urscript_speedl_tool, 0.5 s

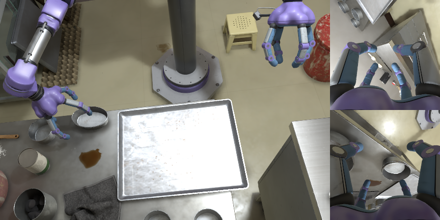R -496 1037 548, 30 95 -2, 95 -30 -2, 160, tips 0 -90 179, 90 0 179, 0 90 179, -90 0 179. L 321 810 595, -4 71 -71, -24 68 69, 70, tips 0 44 179, 44 0 179, 0 -45 179, -45 0 179. Camera 1094, -9 88 47, 99 10 0

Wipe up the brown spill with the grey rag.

speedl(in_tool([-0.002, 0.000, -0.041, 0.00, 0.00, 0.00]), a=5) # right
rq_move(46) # right
set_thumb([0.000, 0.000, 0.000]) # right
set_index([0.000, 0.000, 0.000]) # right
set_middle([0.000, 0.000, 0.000]) # right
set_ring([0.000, 0.000, 0.000]) # right
speedl(in_tool([0.000, 0.000, 0.000, 0.00, 0.00, 0.00]), a=5) # left
rq_move(164) # left
set_thumb([0.000, 0.000, 0.000]) # left
set_index([0.000, 0.000, 0.000]) # left
set_middle([0.000, 0.000, 0.000]) # left
set_ring([0.000, 0.000, 0.000]) # left
